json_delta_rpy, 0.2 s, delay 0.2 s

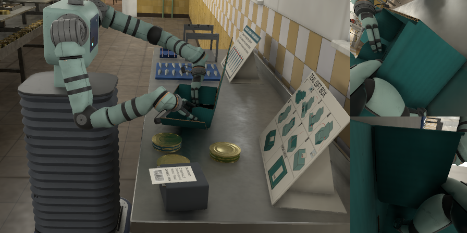R 503 -251 38, 77 4 -63, 8 98 16, 15, tips 13 26 104, 18 53 105, 4 53 105. L 525 -32 15, 16 -5 -99, 21 98 -2, 38, tips 13 -17 104, 17 -67 105, 3 -68 105. Base. Camera 380 -1629 610, 3 92 -39, 100 -2 3

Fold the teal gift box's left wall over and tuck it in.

{"right": {"position": {"x": -2.8, "y": -6.3, "z": 30.2}, "rotation": {"roll": 0.0, "pitch": 0.5, "yaw": 0.0}, "grip": 0.47, "thumb": {"thumb_x": -0.1, "thumb_y": -10.2, "thumb_z": -0.3}, "index": {"index_x": 0.0, "index_y": 9.8, "index_z": 0.0}, "middle": {"middle_x": 0.0, "middle_y": 9.9, "middle_z": 0.0}}, "left": {"grip": 0.52, "thumb": {"thumb_x": 0.1, "thumb_y": 1.8, "thumb_z": -0.1}, "index": {"index_x": 0.0, "index_y": -1.0, "index_z": -1.1}}}
